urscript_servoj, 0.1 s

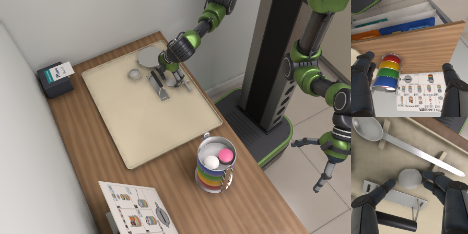R joints -22 -12 113 -40 -99 -95, 384 -173 25, 0 1 -100, -34 94 1, 53, tips 0 -36 145, 12 34 147, -12 35 147. L joints 58 -8 137 16 -85 -161, 343 476 203, 38 -19 -91, 45 89 0, 126, tips 0 75 145, 12 -74 147, -12 -74 147. Torso joints 658. Base. Camera 879 571 1139, -30 -44 -85, -79 62 -4
servoj([-0.3802, -0.2140, 1.9659, -0.6958, -1.7283, -1.6618]) # right
rq_move(147) # right
set_thumb([0.000, -0.036, 0.145]) # right
set_index([0.012, 0.034, 0.147]) # right
set_middle([-0.012, 0.035, 0.147]) # right
servoj([1.0164, -0.1425, 2.3833, 0.2734, -1.4767, -2.8126]) # left
rq_move(0) # left
set_thumb([0.000, 0.075, 0.145]) # left
set_index([0.012, -0.074, 0.147]) # left
set_middle([-0.012, -0.074, 0.147]) # left
set_torso([0.658])
set_base([0.000, 0.000, 0.0000])

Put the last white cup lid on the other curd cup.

servoj([-0.3804, -0.2156, 1.9474, -0.6933, -1.7118, -1.6485]) # right
rq_move(148) # right
servoj([1.0150, -0.1423, 2.3831, 0.2719, -1.4765, -2.8121]) # left
set_base([0.000, 0.000, -0.0001])
